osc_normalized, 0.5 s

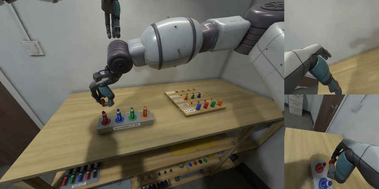R 671 -24 982, -1 0 -100, 82 58 -1, 7, tips 24 37 133, 27 73 135, 9 56 78. L 819 -142 1276, 0 0 -100, -100 0 0, 119, tips 22 14 152, 30 -130 154, 6 -130 154. Base. Camera 257 -36 1261, 78 -36 -52, -41 -91 0

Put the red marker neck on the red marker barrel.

[0.002, 0.008, -0.035, 0.000, 0.000, 0.000, 1.00, 0.000, 0.000, 0.000, 0.000, 0.000, 0.000, 0.000, 0.000, 0.000, 0.000, 0.000, 0.000, 0.000, 0.000, 0.000, -1.00, 0.000, 0.000, 0.000, 0.000, 0.000, 0.000, 0.000, 0.000, 0.000, 0.000, 0.000, 0.000]
